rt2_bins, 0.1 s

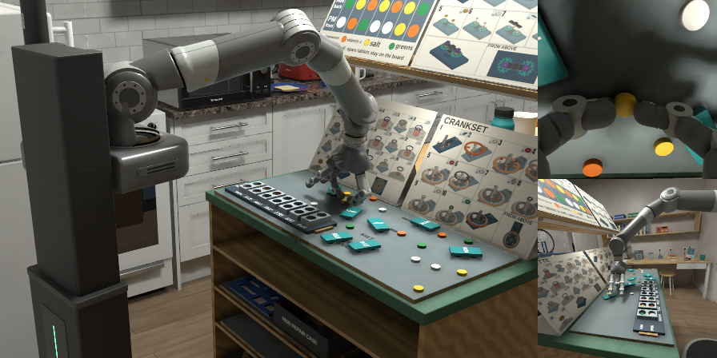R 720 -65 25, 1 14 -99, 4 99 14, 14, tips 0 -22 158, 30 120 161, 0 16 160, -30 120 161. Base. Camera -692 -1242 702, 65 69 -32, 73 -69 0

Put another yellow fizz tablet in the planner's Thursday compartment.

0 117 135 135 128 128 123 255 128 128 128 128 127 129 128 128 128 128 127 129 128 128 128
